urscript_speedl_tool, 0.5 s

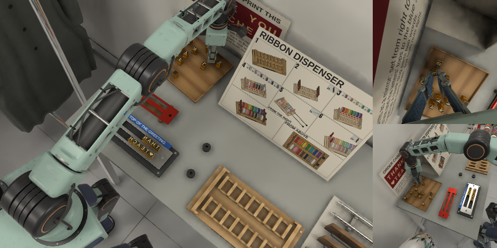R 119 1088 716, 0 100 0, -5 0 -100, 14. Camera 1129, 3 92 39, 100 -3 0

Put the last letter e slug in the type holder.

speedl(in_tool([-0.037, 0.042, -0.098, 0.00, 0.00, 0.08]), a=5)
rq_move(240)
